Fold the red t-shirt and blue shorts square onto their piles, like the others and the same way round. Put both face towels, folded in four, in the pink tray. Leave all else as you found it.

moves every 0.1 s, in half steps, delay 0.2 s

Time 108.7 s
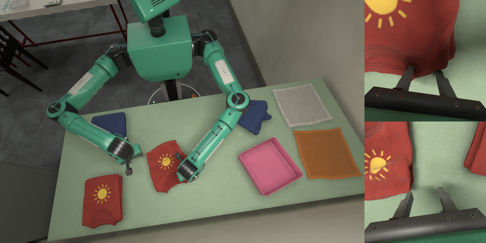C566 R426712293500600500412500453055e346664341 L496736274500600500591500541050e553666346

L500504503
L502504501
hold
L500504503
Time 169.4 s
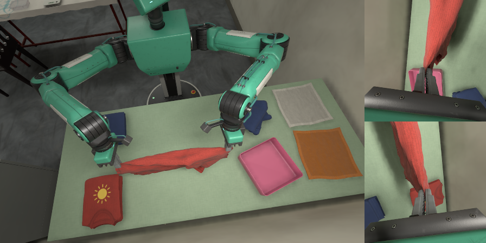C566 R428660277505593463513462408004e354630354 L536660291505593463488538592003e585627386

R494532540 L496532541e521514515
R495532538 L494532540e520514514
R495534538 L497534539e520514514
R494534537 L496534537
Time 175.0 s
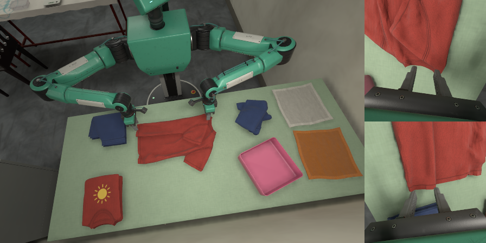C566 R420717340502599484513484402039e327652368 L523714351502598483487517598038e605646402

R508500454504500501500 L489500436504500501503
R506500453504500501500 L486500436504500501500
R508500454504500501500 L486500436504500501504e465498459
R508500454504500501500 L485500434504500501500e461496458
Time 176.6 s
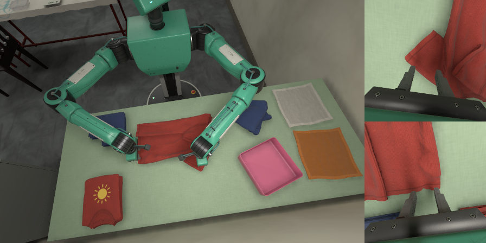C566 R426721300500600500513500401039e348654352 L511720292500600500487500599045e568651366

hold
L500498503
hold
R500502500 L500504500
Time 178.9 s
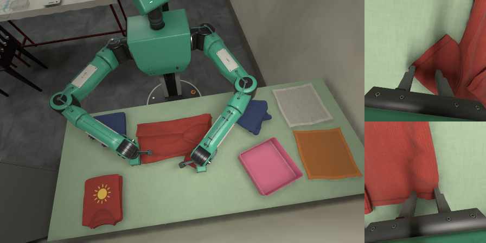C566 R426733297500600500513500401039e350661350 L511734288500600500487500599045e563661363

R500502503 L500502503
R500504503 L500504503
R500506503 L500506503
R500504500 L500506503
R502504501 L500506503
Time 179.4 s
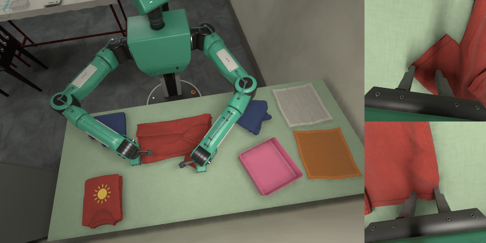C566 R426734297500600500513500401039e350661350 L511734288500600500487500599045e563661363

R500504503 L500506500
R500504503 L500506500
R499504502500500500490 L500502503500500500488
R502504501 L500500503
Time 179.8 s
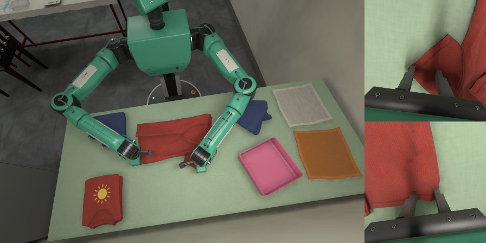C566 R426736297500600500513500401039e350662350 L511736288500600500487500599045e563662363

R502504501 L500502503
R500506503 L500504503
R500506503500500500490 L502504501500500500490
R500504503 L502506501
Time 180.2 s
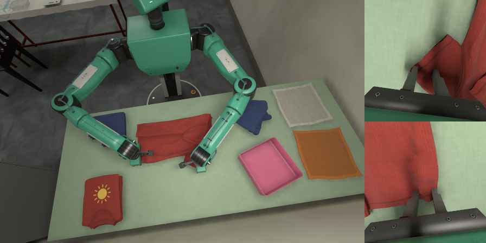C566 R426736297500600500513500401029e350662350 L511737288500600500487500599033e562663363

L502506501500500500497
hold
R502506501500500500490 L500506503500500500490
hold
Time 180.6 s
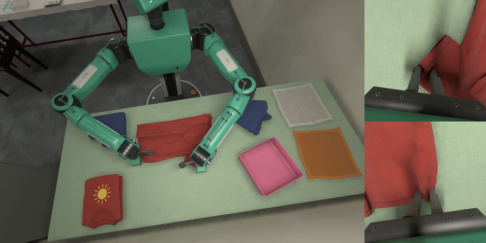C566 R426736297500600500513500401020e350662350 L511737288500600500487500599021e562663363

R500504500
L502504501
R502504501500500500495 L500504503500500500494
R500504503500500500495 L500506503500500500494
hold
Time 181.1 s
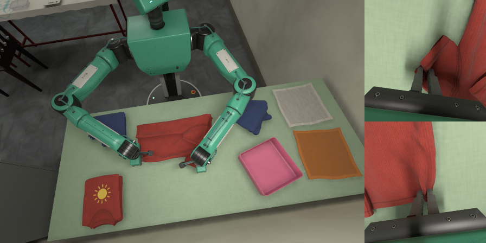C566 R426736297500600500513500401010e351662350 L511737288500600499487501599011e562663363

L500504503
hold
R500504503500500500490
L500506503
hold
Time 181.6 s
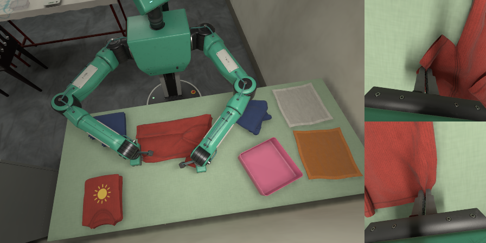C566 R426736297500600500513500401004e351662350 L511737288500600499487501599003e563663363

hold
hold
R502506501
hold
hold
R500504503
hold
hold
hold
L500504503
hold
hold
L500506503
hold
hold
hold
R500506503
hold
hold
hold
R500504503
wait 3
L500504503
R500506503
L500506503
hold
R500504503
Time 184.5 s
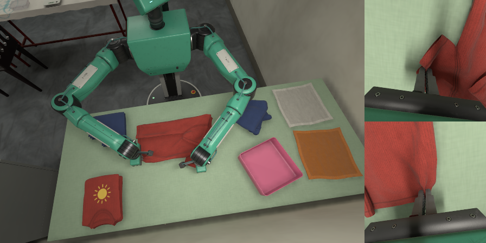C566 R426736297500600500513500401004e350662350 L511737288500600499487501599003e563663363

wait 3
R500506503
hold
hold
R500504503
hold
hold
R500506503
hold
L500504503
R500504503
L500506503
hold
hold
R500500503498500499500 L499496504
R500496503 L500484507498500499500
R500490503496500499500 L499468512496500499500
R499484504493500500500 L500456514494500498500
R500482507493500500500 L499454519494500498500
R500484507494500498500 L501456520496500499500
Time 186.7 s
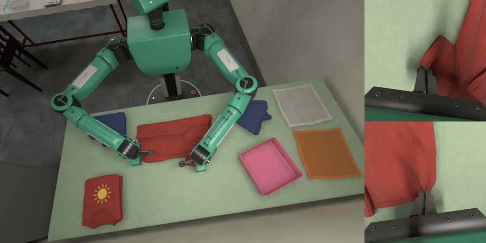C566 R426736297501600498513498401004e350662350 L510734289500600498487502599003e564661363

R501486506494500498500 L501460523494500501500
R500486507493500500500 L500460524493500500500e520472514
R500486507491500499500 L499460529491500499500
R499486509491500499500 L497460532491500499500
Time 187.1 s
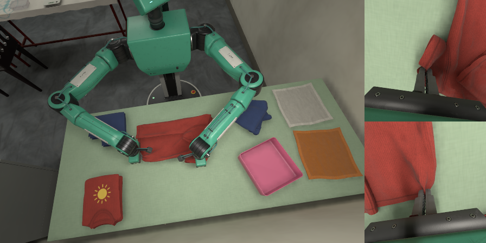C566 R426732298501600493513493401004e347660352 L510725292501600494487506599003e569656366

R499488509491500499500 L499464536491500499500
R500488510491500499500 L498466538491500499500
R500490510491500499500 L499470540491500499500
R499492512491500499500 L499474540491500499500
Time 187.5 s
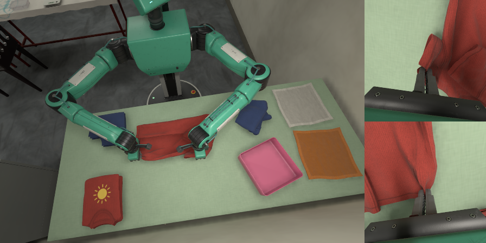C566 R425730300502599487513487402004e345659353 L510717299502599487487513598003e574650370

R499494512491500499500 L499484540493500500500
R499496512490500500500 L499490540491500499500e519488515
R498496513488500499500 L497494542491500499500e517484517
R498496513490500498500 L498498545490500498500e520494517
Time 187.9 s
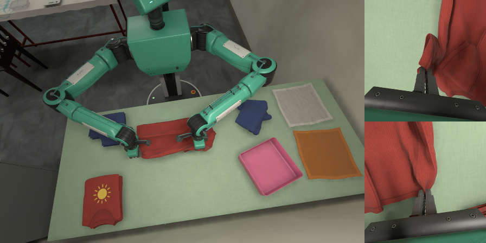C566 R425728302503598481513481403004e342658355 L509712307503598481487519597003e580647374

R498498513490500498500 L498500548490500498500e520498517
R500498514488500499500 L498500548488500499500e522498518
R499498516488500499500 L499502546490500500500e516496516
R499496516488500499500 L497504547490500500500
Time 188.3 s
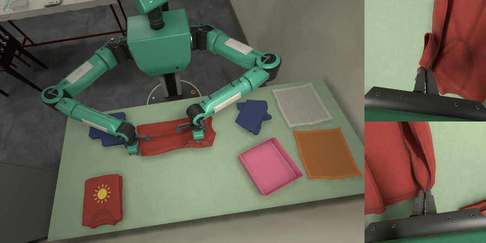C566 R425728304504596473512473404004e339658357 L509712316504596474488527596003e584644378

R499498516488500499500 L498504545490500498500
R499498516488500499500 L499504540490500498500
R498500513490500498500 L500510539488500499500
R498504513490500498500 L499518540488500499500
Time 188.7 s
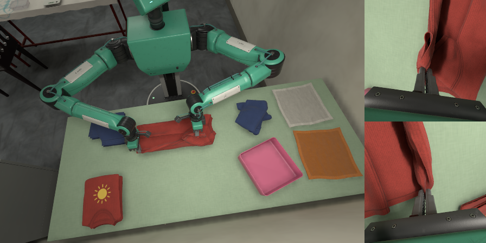C566 R425728307505594465512465407004e336659359 L508713325504594466488534593003e588644382

R498506513488500499500 L500524539490500498500
R498506513487500498500 L498528538490500498500
R498506513487500498500 L498530535488500499500
R499506516488500499500 L498528535488500499500
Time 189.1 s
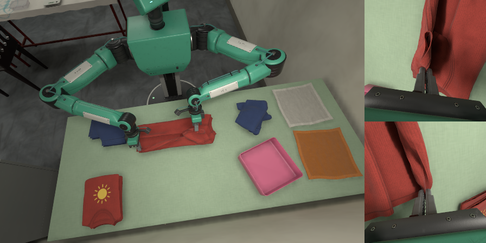C566 R424729310506591458512458410004e334660361 L508716333506591458488542590003e590645383

R500506514488500499500 L499528536488500499500
R498506513487500498500e494508505 L499528533488500499500
R498508513487500498500e495506504 L498530530487500498500e494520491
R498508513488500499500 L497530529487500498500
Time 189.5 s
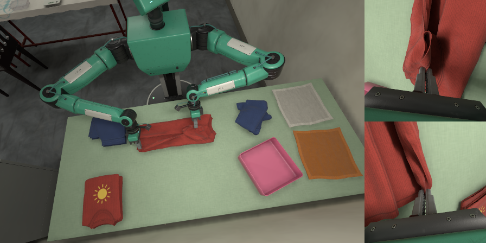C566 R424730312507587450511450414004e332662362 L507723340506587451489549586003e591650383

R500506510491500499500 L497524525490500498500
R500504507491500499500 L499518519494500498500
L499510512
hold
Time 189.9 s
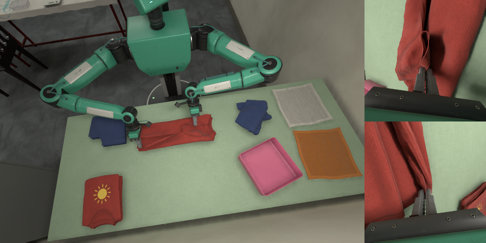C566 R424732315508582444511443418004e331664363 L507729346507582443489557581003e590654381

L499498502499500502500
hold
hold
hold
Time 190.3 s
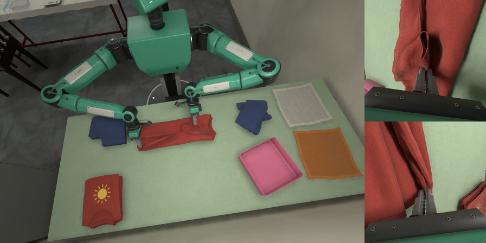C566 R423732315508581442510441420004e331664364 L506730347508581442489558581003e589656381

hold
hold
L502500501
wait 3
R500496503 L500492500
R500492500 L500486497
R501490498 L503478492498500499500
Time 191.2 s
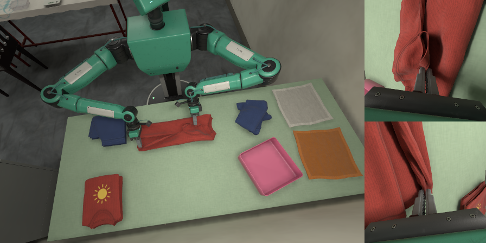C566 R424732315508581442510441420004e331664364 L507730347507581442489558581003e590656381

R500488497 L502474490
R501488496 L502478487
R501490496 L503482485
R502494494 L504488481
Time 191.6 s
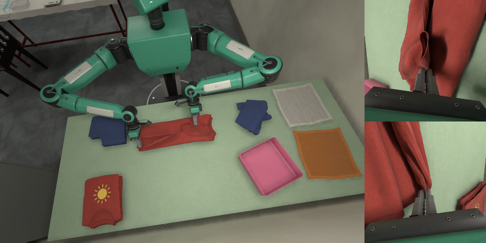C566 R424731314508581442510441420004e331664364 L507726345508581442490559580003e590653382

R502496494 L504494476
R503496492 L504498476
R501498491 L504498476e500494500
R502498494 L503500485
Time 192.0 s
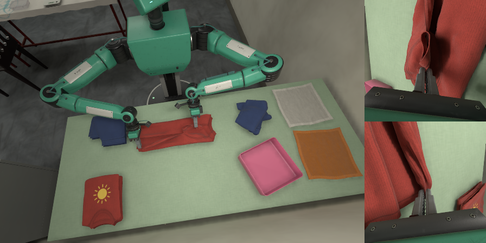C566 R424730313508581442510441420004e331663364 L507724340508581442490559580003e591652382

R501500498 L502504494
R500504503 L499514504
R499508504 L499520509
R498508506 L498522510
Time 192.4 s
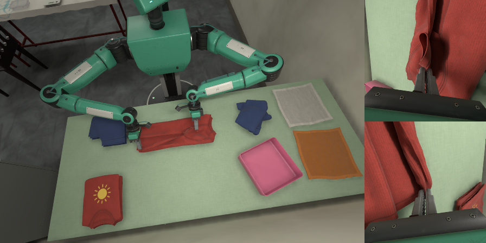C566 R424730311508581442510441420004e331663363 L508725337508581442490559580003e590651382

R500506507 L498518510
L500510507
R500500503
hold
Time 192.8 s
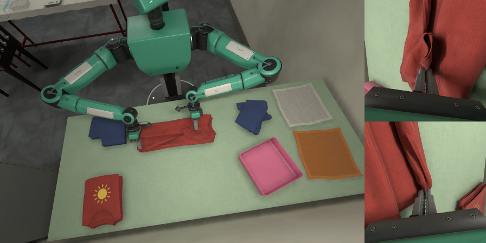C566 R424732312508581442510441420004e331664363 L508729339508581442490559580003e590655381

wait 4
R499498502500500500512 L500498503500500500512
hold
hold
R502498501
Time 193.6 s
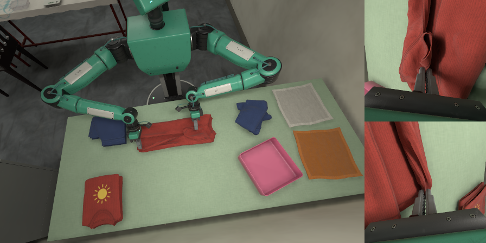C566 R424732312508581442510441420013e331664363 L508730339508581442490559580015e590655381

R502498504
R501498513 L499498512
R497496525 L497498525
R495492535 L496494537
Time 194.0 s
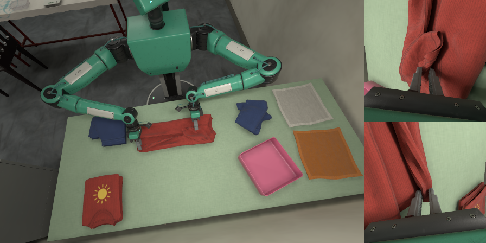C566 R424732312508581442510441420016e331664363 L508729339508581442490559580015e590655381

R495488543502500501505 L495488543500500500505
R495482538506500502500 L494482540504500501500e496482499
R495476531510500502512 L495476531512500501508e498474503
R497464525518500503500 L497464525519498501500
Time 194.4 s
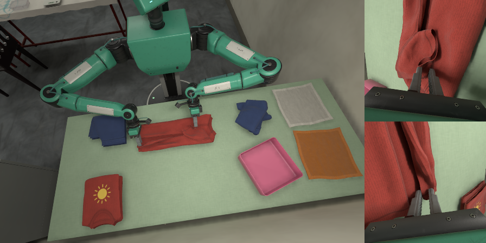C566 R423731319508581442511442419016e329664365 L507728346508581442490559580020e590655381

R497456522522500503513e502460501 L497456525520500502506
R501454520522498503500 L498456520520504502500
R501462520521494505503 L500464514522508500503
R503470519520488507500 L507474505523516499500
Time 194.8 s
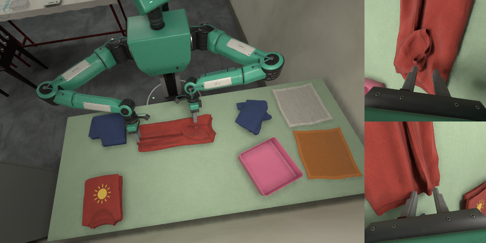C566 R422724324506587452512451413034e328659366 L506722351507587451489549586034e591649383

R509474519519482508504 L513480499522524496504
R516474519519480508500 L521482495521528495500
R520476517519480508503 L527484492518528495503
R525480517519480508500 L535486485518528495500
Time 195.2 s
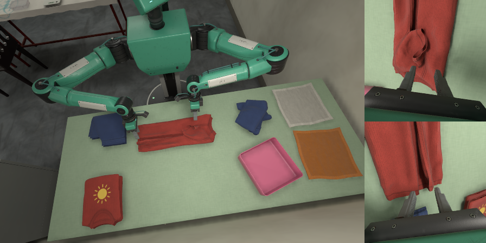C566 R423718328506594465521465409041e329653366 L507716353503594465499535594041e594644388

R527482517519480508504 L541486480521528495504
R531486515519480508500 L547488474521528495500
R532490513519482508500 L549492471519528494500
R530494513515486506500 L546496473515524496500
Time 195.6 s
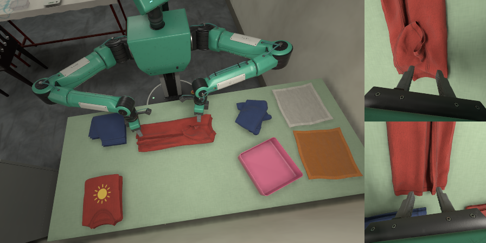C566 R428713332504598479536479409048e335650361 L514713349501598479519521596048e599643393

R522496510511488505500 L535498478512516496500e504498505
R511496505 L518498488507508497500
R503498502 L504496498
hold
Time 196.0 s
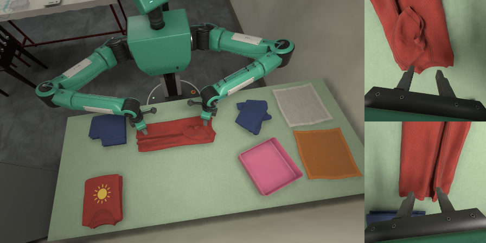C566 R434712334501600491547491412048e342649356 L523712344501600491536508593048e601644396

hold
R513498509500494500500 L502500504500502500500
R528500520500484500500e525494486 L504502508500506500500
R546502532502474501500e540492477 L509502511500508500500
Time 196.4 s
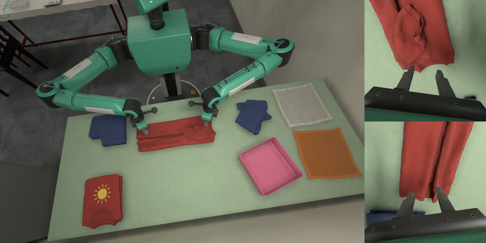C566 R434712334500600491548492412048e343648356 L524712343501600492537507593048e601643396

R557502540502468501500e551494472 L511502512500510500500
R564502545502464501500 L510502514501512498500
R564502545502464501500 L510502514503512500500
R562502544502466501500 L510504514503512500500
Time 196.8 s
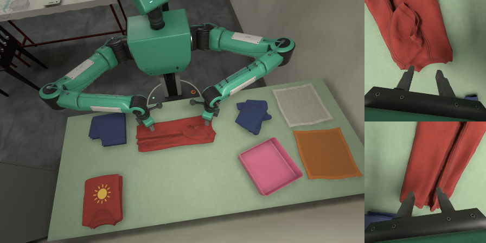C566 R443713339501600492561493421048e350647352 L525713345501600492542507591048e602644398

R564502545502464501500 L510504514500512500500
R564502545502464501500 L510502514500512500500
R564502545502464501500 L510502514503512500500
R562502544502466501500e570498481 L510502514503512500500
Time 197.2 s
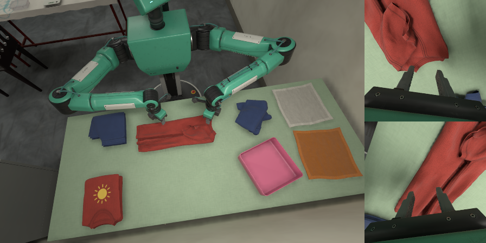C566 R457713348502600494580495440048e363647346 L528714348501600493550506587048e604645401

R561504542502466501500e570498483 L510502514501512498500
R562502544500464500500e575498487 L510502514501512498500
R562502544500464500500 L510502514503512500500
R564502545502464501500 L510502514502512501500
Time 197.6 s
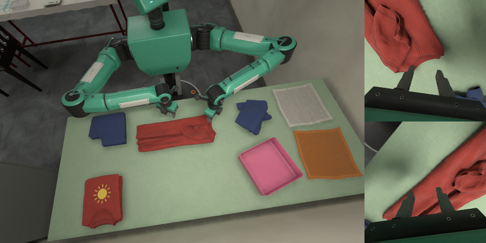C566 R470714357502600495593497462048e379646341 L530714350500600494557504582048e606646403

R562504544502464501500 L510502514500512500500
R562502544502464501500 L509502516501512498500
R562502544502464501497 L509502516501512498497
R562502544502464501500 L508502513503512500500
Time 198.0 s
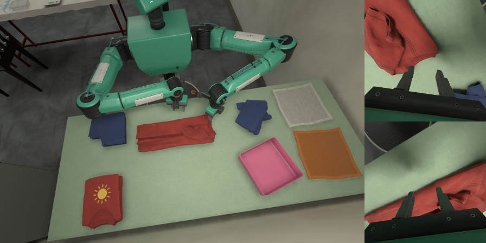C566 R484715366502600496599498488048e395647339 L532715353500600495564504577048e608647406

R561502545502464501500 L508502513503512500500
R562502544501464498500 L510502514503512500500
R562502544501466498500 L510502514500512500500
R562502544502466501500 L510502514500512500500
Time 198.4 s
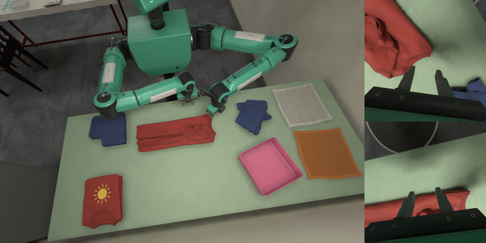C566 R497716375501600498599499514045e412649340 L535716356500600497571502571045e610648409

R559502544502464501500 L509502516501512498500
R562504544502464501500 L509504516503512500500
R559502541500466500500 L508504513503510500500
R551502536500472500500 L508502510501508498500
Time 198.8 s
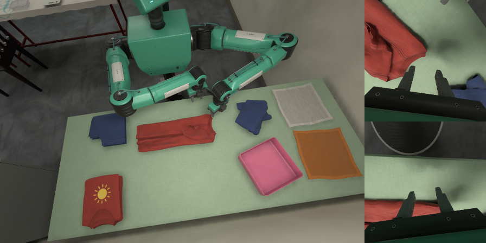C566 R511717384501600500592499539045e428651343 L537717358500600498577501564045e612650412

R535500527500480500500 L504500508501506498500
R517500514500488500500 L501498506500504500500
R504498505 L498498503
hold
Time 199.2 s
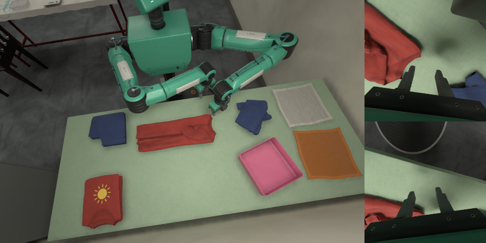C566 R522717391500600500582500557045e440652348 L539718360500600499581500559045e613650414

hold
hold
hold
hold
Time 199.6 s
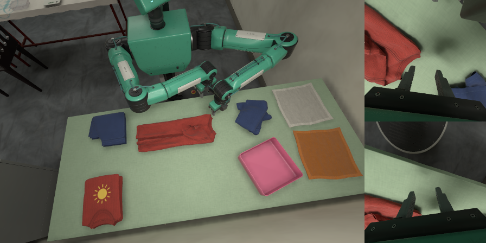C566 R522717392500600500581500559045e441653348 L539718361500600499581501559045e613651414

R497498500 L496496502
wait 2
R496498502
hold
B500502496
B501508486
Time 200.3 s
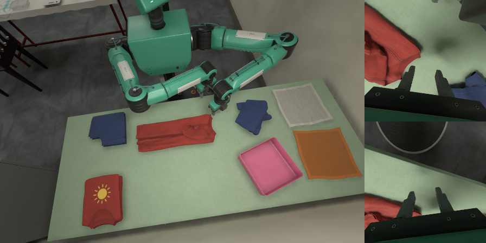C566 R522717392500600500581500559045e441653348 L539718361500600499581501559045e613650414

B502518471
L500500500 B504527456
B505535443
B506539435
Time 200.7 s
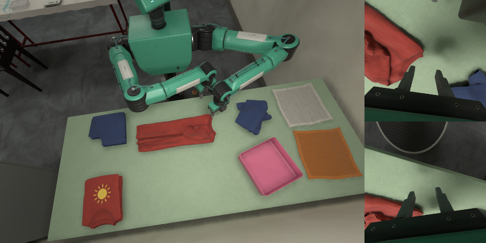C566 R522717389500600500583500555045e439653349 L537717358500600499583500555045e614651408

B507543428
B508545425
B508543427
B507541431
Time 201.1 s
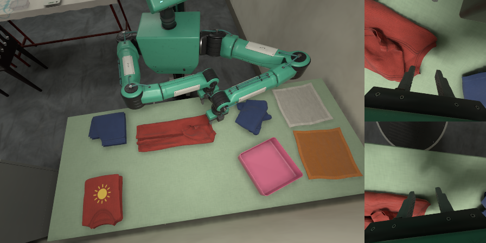C566 R524717378500600500592500539045e435653353 L533718344500600499592501539045e617651379

B505535441
B504529451
B503520466
B502512481
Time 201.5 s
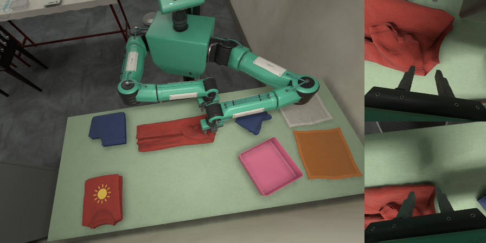C566 R523717365500600500598500520045e430653359 L525718330500600499598501520045e615650348

hold
hold
hold
R499506502 L500506500 B500500499
